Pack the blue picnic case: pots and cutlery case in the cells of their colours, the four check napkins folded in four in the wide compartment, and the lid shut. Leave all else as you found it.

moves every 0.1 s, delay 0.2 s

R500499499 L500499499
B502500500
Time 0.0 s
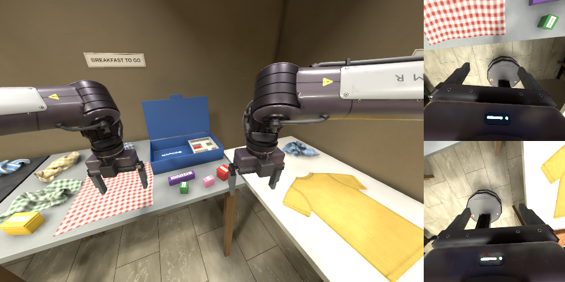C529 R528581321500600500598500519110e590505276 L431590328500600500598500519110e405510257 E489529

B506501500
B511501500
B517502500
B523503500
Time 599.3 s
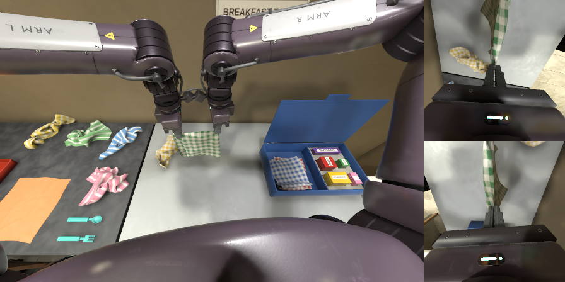C555 R505601331500600500486500599002e572511303 L471601325501600500514500401003e414511280 E492554

B496459490
B496452490
B496447489
B495444488
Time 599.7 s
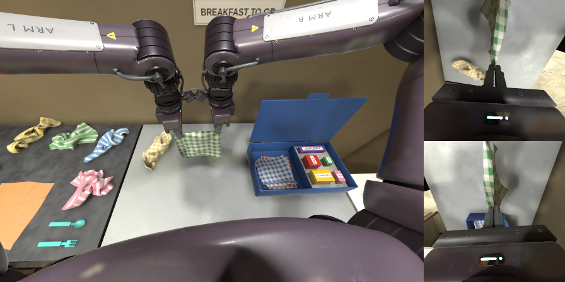C555 R505601331500600500486500599002e570511303 L471601325501600500514500401003e411511280 E492554

B494441487
R502499498 B494439487
B494439486
B494441486
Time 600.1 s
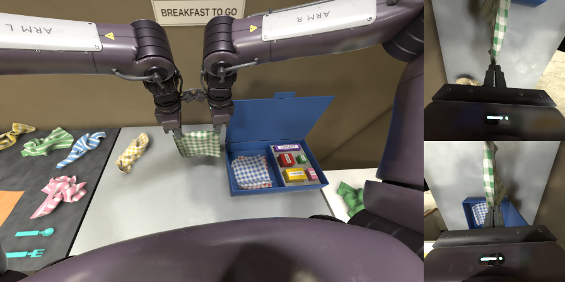C555 R505601331500600500486500599002e568511303 L471601325501600500514500401003e410511280 E492554

B495443487
B495447489
B496453490
B496459491
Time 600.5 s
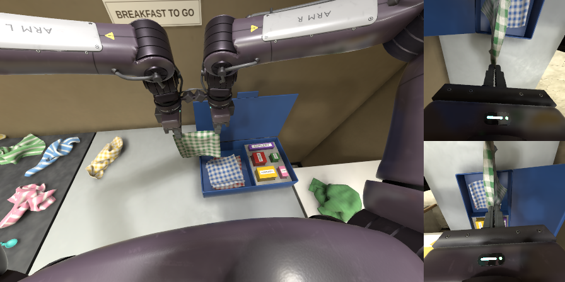C555 R504601331499600500486500599002e568511303 L470601325500600500514500401003e409511280 E492554

L496499498500500500500 B497466492
L497499498 B498474494
B499482496
B499491498
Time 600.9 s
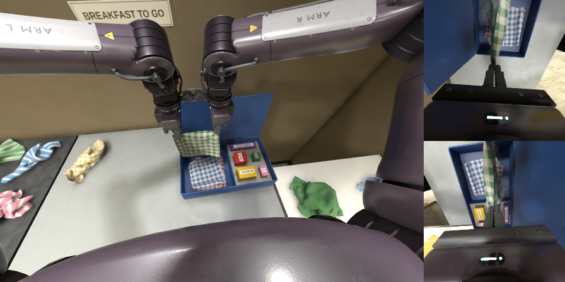C555 R504601331499600500486500599002e569511303 L470601325500600500514500401003e410511280 E492554

hold
hold
hold
hold
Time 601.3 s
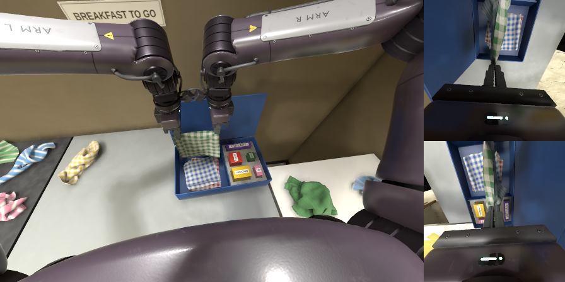C555 R504601331500600500486500599002e571511303 L470601325500600500514500401003e412511280 E492554

hold
hold
hold
hold
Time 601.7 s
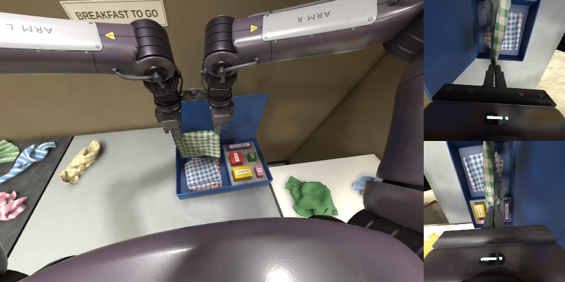C555 R505601331500600500486500599002e572511303 L471601325500600500514500401003e413511280 E492554

hold
hold
R500506503502500500500 L500506503502500501500
R501512508504499501500 L501512508504499501500
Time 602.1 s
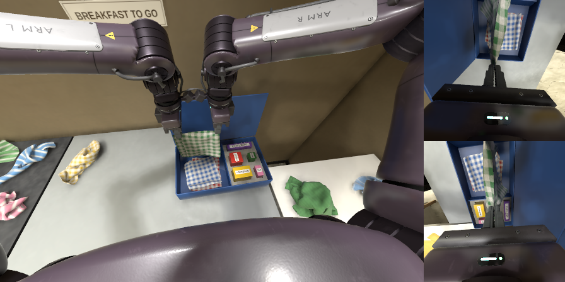C555 R505601331500600500486500599002e572511303 L471601325500600500514500401003e413511280 E492554

R502515511505499501500 L502514511504499501500
R501514511505500500500 L502514511504500501500
R501514510505499500500 L501514510505499501500
R500514510505499501500 L500514508505499501500
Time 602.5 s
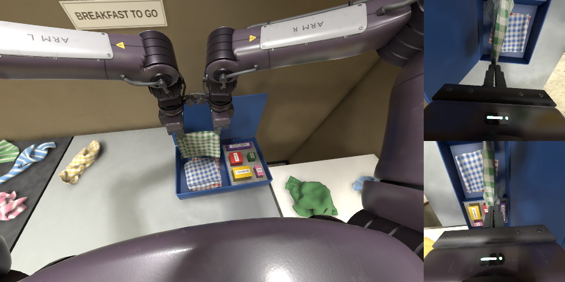C555 R505606335499600506485494599002e572514305 L471606329499600505515505401003e414513282 E492554

R501514509505499501500 L501514508505500500500
R501514509504499501500 L501515509505500500500
R500515508504500501500 L500515508504499501500
R500515507504500500500 L499515507503500501500
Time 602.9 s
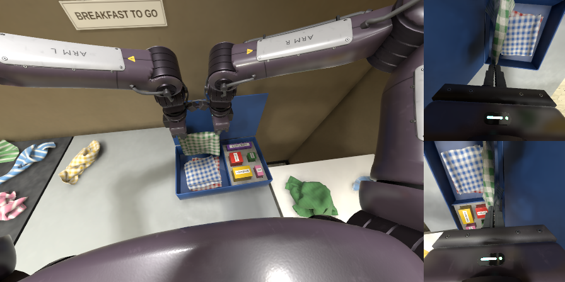C555 R505613340498599512483487598002e572517306 L471613334498599512516512402003e416517285 E492554

R499515507503500500500e493507505 L499515507503500501500
R499516506503500500500e494507505 L499515506503500500500
R499515505503500501500e495508505 L499515505503500500500
R499514505503500501500 L499515504503500500500
